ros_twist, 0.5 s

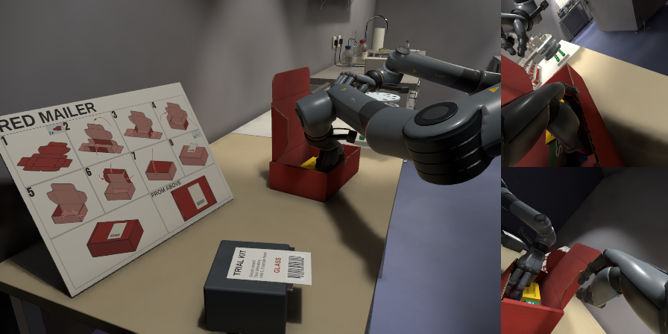R 575 -239 174, 43 59 -68, 40 55 73, 0, tips 16 35 123, 24 57 125, 6 44 73, -13 40 65. L 545 -31 20, 4 2 -100, 12 99 2, 72, tips 17 -3 124, 28 -91 125, 6 -92 124, -13 -40 67. Base. Camera 354 868 404, 39 -85 -36, -91 -41 -1

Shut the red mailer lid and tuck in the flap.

right_twist: {linear: {x: -0.050, y: 0.049, z: 0.095}, angular: {x: -0.56, y: 0.63, z: -0.45}}
right_gripper: {position: 0.009}
right_thumb: {thumb_x: 0.000, thumb_y: -0.008, thumb_z: 0.000}
right_index: {index_x: 0.000, index_y: 0.008, index_z: 0.000}
right_middle: {middle_x: 0.000, middle_y: 0.000, middle_z: 0.000}
right_ring: {ring_x: 0.000, ring_y: 0.000, ring_z: 0.000}
left_twist: {linear: {x: 0.000, y: 0.000, z: 0.000}, angular: {x: 0.00, y: 0.00, z: 0.00}}
left_gripper: {position: 0.074}
left_thumb: {thumb_x: 0.000, thumb_y: 0.000, thumb_z: 0.000}
left_index: {index_x: 0.000, index_y: 0.000, index_z: 0.000}
left_middle: {middle_x: 0.000, middle_y: 0.000, middle_z: 0.000}
left_ring: {ring_x: 0.000, ring_y: 0.000, ring_z: 0.000}
cmd_vel: {linear: {x: 0.000, y: 0.000}, angular: {z: 0.000}}
